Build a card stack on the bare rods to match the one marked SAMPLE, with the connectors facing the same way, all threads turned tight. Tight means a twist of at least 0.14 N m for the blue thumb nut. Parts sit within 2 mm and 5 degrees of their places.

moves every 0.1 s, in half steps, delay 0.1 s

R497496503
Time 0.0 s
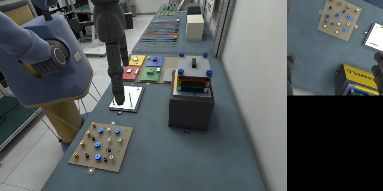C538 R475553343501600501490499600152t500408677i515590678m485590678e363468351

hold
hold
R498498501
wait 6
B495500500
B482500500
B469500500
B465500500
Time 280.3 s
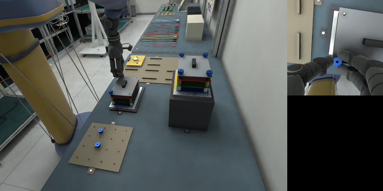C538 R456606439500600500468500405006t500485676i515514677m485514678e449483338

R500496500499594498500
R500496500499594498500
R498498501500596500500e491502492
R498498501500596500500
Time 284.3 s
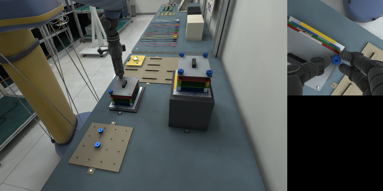C538 R456605437501600501459500591015t500480677i515518678m485519679e444487335

R501496504498406501500
R501496504500406500500
R499498504500406500500e499492496
R499498504500404500500
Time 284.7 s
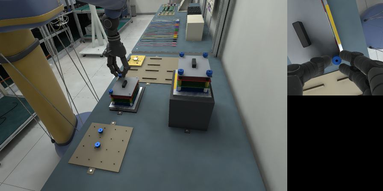C538 R457605438500600500409500542015t500480677i515518678m485519679e446486336

R497496505500404500500
R497498505500402500500e501492497
R497498505499404498500
R497496505499404498500
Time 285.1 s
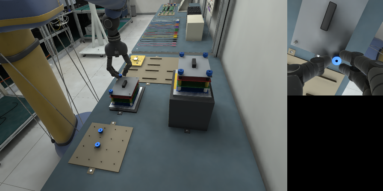C538 R457605438501600500405501470015t500480677i515518678m485519679e447485337

R495496504500404500500e499490496
R495498504500402500500
R497498505500404500500
R495498504500404500500e501494502
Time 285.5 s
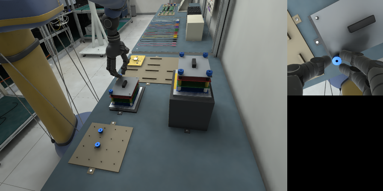C538 R457605439501600500450500414015t500480677i515518678m485519679e448483338

R495498504500404500500
R494500502500402500500t500506499i500496500m500494499
R496500501500404500500e497494497
R496498501500414500500t500506500m500494500
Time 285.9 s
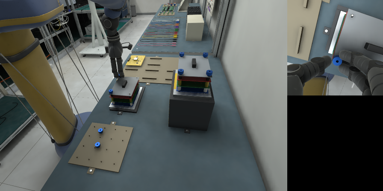C538 R456606439500600500520500402009t500484677i515516678m485516678e449482339

R496498501500446500500t500499500i500496500m500501500
Rt500502499i500499500m500499499
Rt500506497i500497499m500496498
Rt500508497i500496498m500494498
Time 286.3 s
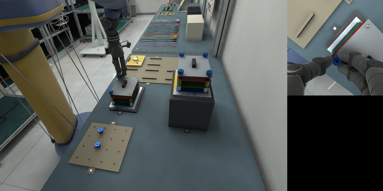C538 R456606439500600500543500410007t500485677i515515678m485515678e449482339

R499498503499506498500
R499496503499540498500
R501496502500576500500e494500494
R501498502500594500500t500508497i500495498m500494498
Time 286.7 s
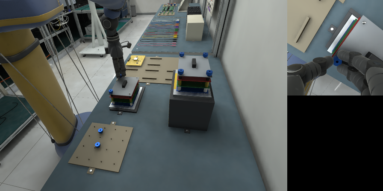C538 R456606439501600500515500401006t500485676i515514678m485514678e449482339

R501496502500596500500m500493497
R500496500500596500500t500509496i500494498m500492497
R500498500500594500500e491502490
R500496500500594500500
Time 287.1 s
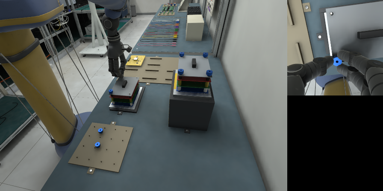C538 R457606439500600500445500416005t500486676i515514677m485514678e448484338

R500496500500594500500
R498498501500598500500
R498496501500596500500e489506493
R497496499500596500500
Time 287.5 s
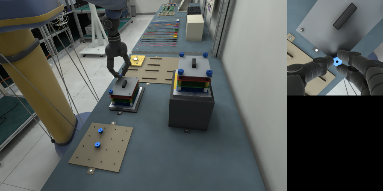C538 R457606438500600501404500473005t500486676i515514677m485514678e447485337

R498496501500596500500
R496496501500596500500e491500492
R496496499500594500500
R496496501500594500500
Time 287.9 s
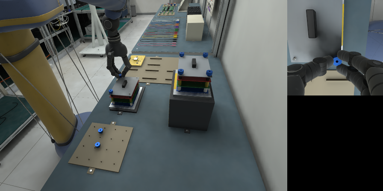C538 R457606437501600501410500544005t500486676i515513677m485514678e445486336

R496496501500596500500
R496496501500596500500e492502494
R494496502500596500500
R494496502500596500500
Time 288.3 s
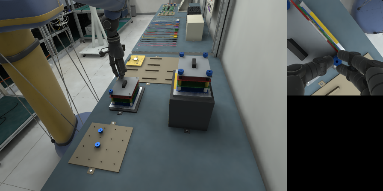C538 R456606437501600501462500592005t500485676i515513677m485513678e444487335

R495496504500594500500
R495496504500594500500e495502497
R495496504500594500500
R496496506500596500500
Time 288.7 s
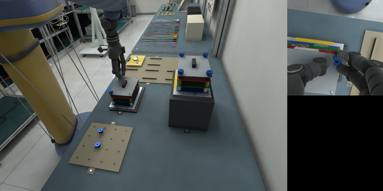C538 R456606437501600500531499595005t500485676i515513677m485513678e444489335

R496496506500596500500
R496496506500594500500e495504497
R497496505500596500500
R497496505500596500500
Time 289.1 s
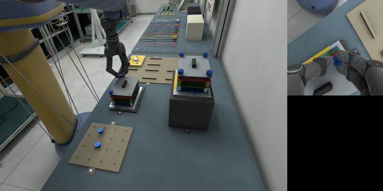C538 R455606437501600500587499550005t500485676i515513677m485513678e444491335

R497496505500576500500e494502496
R499496504499538498500
R499496504499510498500
R499496503500502500500
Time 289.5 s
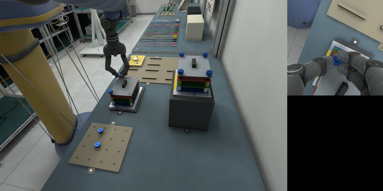C538 R455606438501600500599499517005t500485676i515512677m485514678e444491336

hold
R499498503
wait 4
R499496503500496500500t500508497i500497499m500495498e497494497
R499496503500490500500t500503499i500499500m500498500e503480497
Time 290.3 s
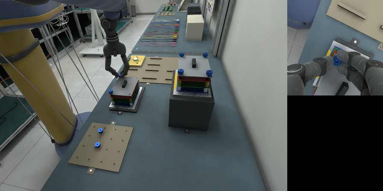C538 R455606438501600500599499517005t500485676i515512677m485514678e444491336

R499496503500466500500t500499500i500501500m500501500e508470498
R499494503500442500500t500498500i500502500m500502500
R498494501500432500500t500497500i500503500m500504500
R498494501500422500500t500497500i500504500m500505500e496490493
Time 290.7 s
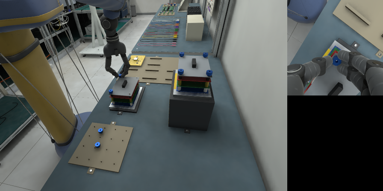C538 R455606438501600500589499546009t500483677i515515678m485515678e446487336

R498496501500414500500t500494500i500506500m500506500
R500496500500408500500t500496500m500504500
R500496500500406500500e493492492
R500496500500408500500
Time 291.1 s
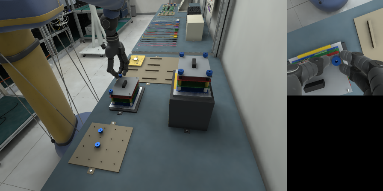C538 R456605437501600500543499590020t500478677i515520678m485521678e446485336

R501498502500408500500i500501500
R501498502500408500500e499490496
R501498502499408498500
R504496505499406498500
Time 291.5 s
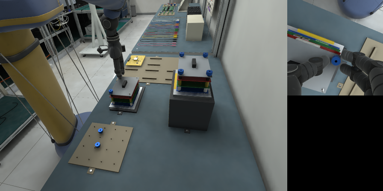C538 R456605437501600501474500597021t500477677i515521678m485521678e446484336

R503498510500404500500e505490503
R502498512500402500500
R499498511500404500500
R497500509500404500500
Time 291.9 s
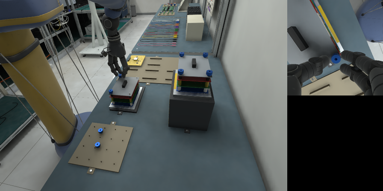C538 R457605439501600501416500555021t500477677i515521678m485521678e448482338

R494500508499404498500e505492503
R493498504499408498500
R495498504500444500500
hold
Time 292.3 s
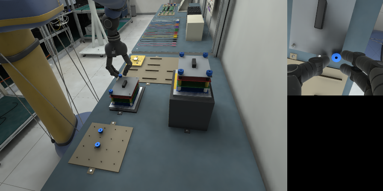C538 R456606440501600501400501491021t500477677i515521678m485521678e450481339

hold
hold
R500496500
Rt500505500i500497500m500496500
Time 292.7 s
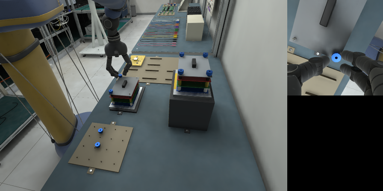C538 R457606440500600501401500488021t500477677i515521678m485521678e450481339

R498498501i500496500m500495500
Rt500505500i500496500
Rt500505500i500501500m500495500
Rt500505500m500495500
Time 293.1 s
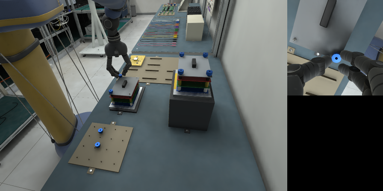C538 R456606440500600501401500488012t500483677i515519678m485516678e450481339

Rt500501500m500495500
Rm500495500
Rm500495500
Rm500495500
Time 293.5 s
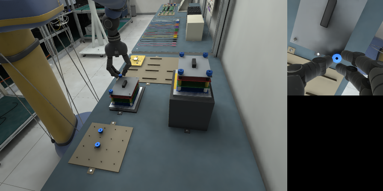C538 R457606440500600501401500488009t500484677i515521678m485510678e450481339

Rt500511496i500493498m500494497
Rt500520491i500486495m500489494
Rt500520491i500486495m500489494
R496496501498504501500t500519491i500485495
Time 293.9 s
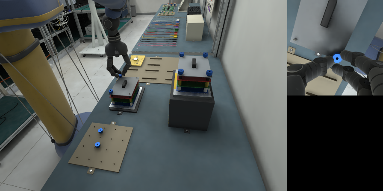C538 R457606440500600501401501488000t500487676i515520678m485501674e450481339

R498496501498522501500t500520490i500483493m500494497
R500498500500540500500t500522488i500480492m500492496
R500496500500550500500t500524487i500478491m500490495
R499496498500552500500
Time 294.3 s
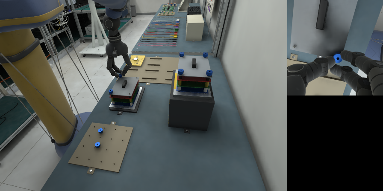C538 R458606439500600501401500513000t500489675i515520678m485499673e449482339

R499496498500554500500t500524487i500477490m500490495e490498489
R500496500500554500500i500476490
R498496501500554500500
R498498501500554500500
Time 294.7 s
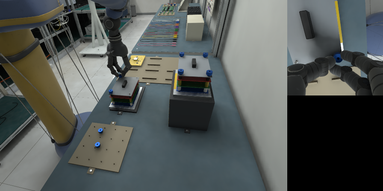C538 R458606439500600501414500551000t500489675i515520678m485499673e448483338

R497498499500554500500
R497496499500554500500
R498496501500554500500e492502496
R498498501500550500500
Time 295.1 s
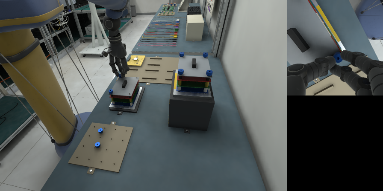C538 R458606438501600501441500580000t500490675i515520678m485499673e447484337

R499498503500532500500
R497496503
hold
hold
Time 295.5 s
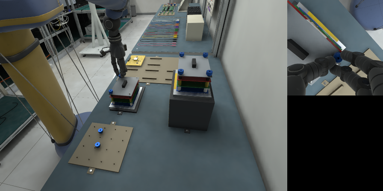C538 R458606438501600501452500588000t500489675i515520678m485499673e447484336

R496498501499520498500
R496498499499540498500
R496496499500546500500e491500492
R496498499500544500500
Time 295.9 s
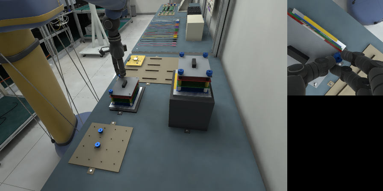C538 R458606437501600501473500596000t500490675i515520678m485499673e446484336

R496498501500528500500
hold
hold
R499498503500502500500t500517491i500481492m500493496
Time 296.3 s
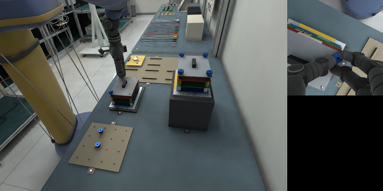C538 R458606437501600500485500599000t500489675i515520678m485499673e446484336

Rt500506498i500493498m500497499
Rt500499500i500501500m500501500
Rt500498500i500502500m500502500
R496498501t500497500i500503500m500503500
Rt500496500i500504500m500504500
Rt500489500i500508500m500517503
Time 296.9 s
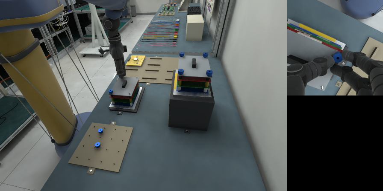C538 R458606437501600501485500599004t500486676i515523678m485502673e446484336

Rt500489501m500518504
Rt500493501i500502500m500516504
Ri500497500m500509502
Ri500494500
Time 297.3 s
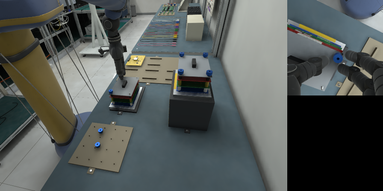C538 R458606437501600501486500599026t500476677i515529678m485519677e446484336

Ri500495500
Rm500501500
Rm500501500
hold
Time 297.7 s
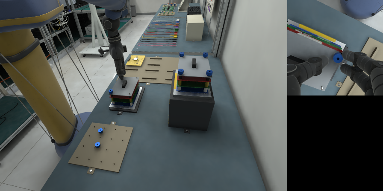C538 R458606437501600501486500599025t500475677i515523678m485523678e446484336

R498494501t500499500i500501500m500502500
R498482494500496500500
R494468481500488500500m500501500
R488466451500472500500e450464449
R482474420500456500500
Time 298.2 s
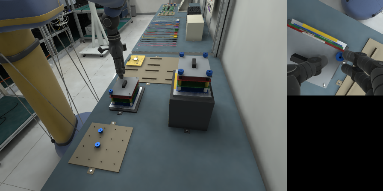C538 R457602433501600501479499598027t500475677i515524678m485524678e441480330

R480484399500446500500
R479494395500444500500
R481498395500442500500
R481498397500442500500
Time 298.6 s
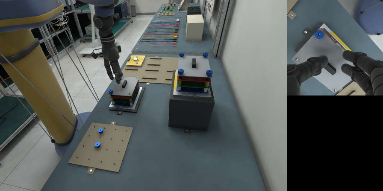C538 R454599411501600501442500582027t500475677i515524678m485524678e417474314

R479498395498442501500
R479498395498442501500
R481496395500442500500
R481496395500442500500
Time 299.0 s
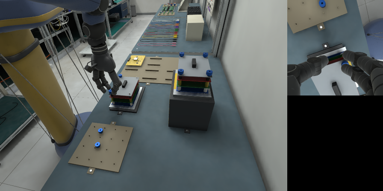C538 R450600388500600501413499549027t500475677i515524678m485524678e393469303

R480496393500442500500
R479498395500442500500
R480498393499440498500
R479500397499442498500
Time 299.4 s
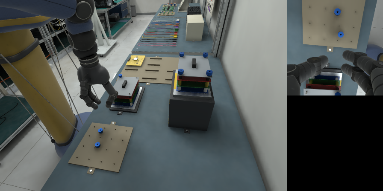C538 R446600364499600501400499507027t500475677i515524678m485524678e372464298

R482518407499448498500
R485538421497456499500
R489556447497470499500
R492568469500482500500
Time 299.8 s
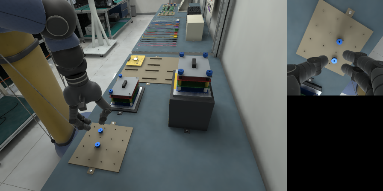C538 R443606344499600501404500471027t500475677i515524678m485524678e365462297

R496560489
R497544497497498499500
R496522501
R497504503499500498500
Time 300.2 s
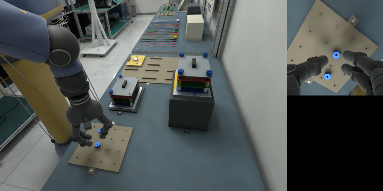C538 R442618341499600500406499465027t500475677i515524678m485524678e369464297

hold
hold
hold
hold
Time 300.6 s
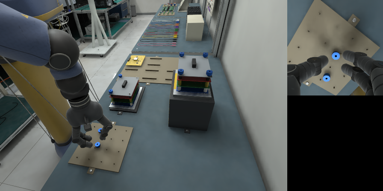C538 R442618341499600500406500465027t500475677i515524678m485524678e369464297

R501496502
hold
hold
hold
R499504503
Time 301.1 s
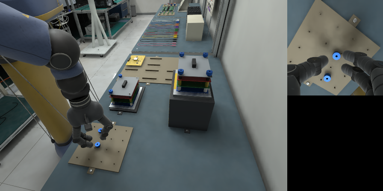C538 R442618341499600500406500465027t500475677i515524678m485524678e369464297

R499514503
R499522503
R499526503
R501522502
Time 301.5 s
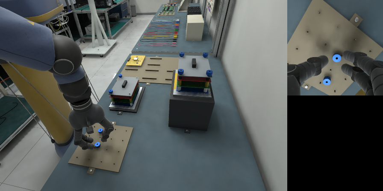C538 R443623341499600500406499465027t500475677i515524678m485524678e372466298

R498516501
hold
R497500503
hold
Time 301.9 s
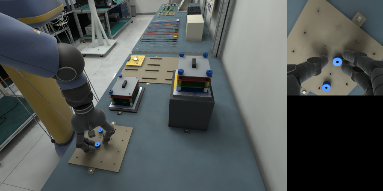C538 R443626341499600500406500465027t500475677i515524678m485524678e374467298

Rt500506500i500495500m500495500
R498496501
Rt500506500i500495500m500495500
Rt500506500i500495500m500495500
Rt500505500i500495500m500495500
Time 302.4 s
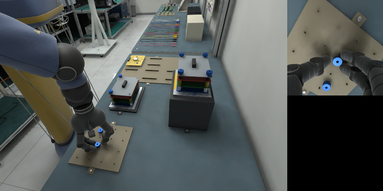C538 R443626341499600500406500465016t500481677i515520678m485519678e374467298

Rt500506500i500495500m500495500
Rt500501500i500495500m500500499
Ri500495500m500501500
Rt500504498i500498499m500497499
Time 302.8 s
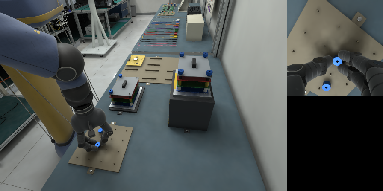C538 R443626341499600500406500465009t500484677i515515678m485517678e374467298

Rt500508497i500498498m500494499
Rt500507498m500495499
Rt500505498i500498499m500497499
Ri500496499m500496498
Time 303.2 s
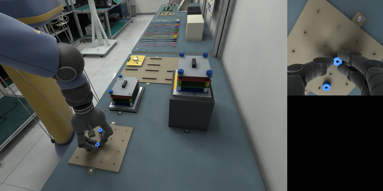C538 R443626341499600500406500465006t500486677i515515678m485516678e374467298

Rt500505498m500495498
hold
hold
hold
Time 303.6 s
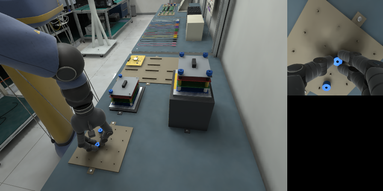C538 R443626341499600500406500465006t500486676i515515678m485516678e374467298

Rt500506498i500496498
Rm500494498
hold
hold
R496480501
